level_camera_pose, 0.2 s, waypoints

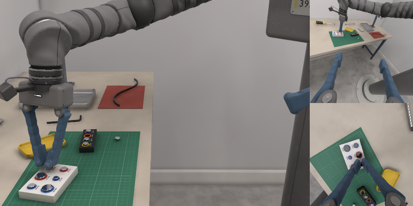R -223 369 615, -6 99 -16, -94 0 35, 6. L 252 186 543, -67 51 54, 59 -9 81, 124. Camera 409, 0 37 93, 100 0 0
R444592404494599484406500535006 L563547386433551554559491581124

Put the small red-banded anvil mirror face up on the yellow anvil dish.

R444591404493598483406500535004
